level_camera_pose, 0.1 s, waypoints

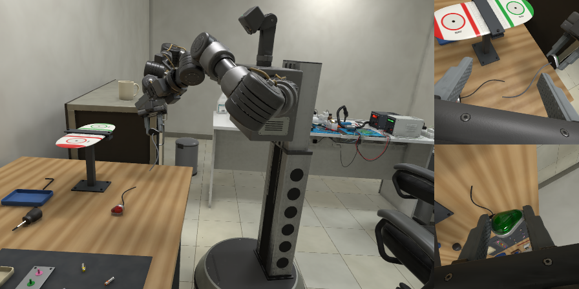R -233 321 1170, 20 79 -57, 95 -29 -7, 42. L -205 172 957, -66 60 46, 57 0 82, 85. Base. Camera 525, 2 30 96, 100 -7 0
R442580542520579443595471493042 L449543489434560546557500582085 B500500500

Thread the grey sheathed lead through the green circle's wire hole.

R442561542519577439584455469032 L447549490439562549544475586053
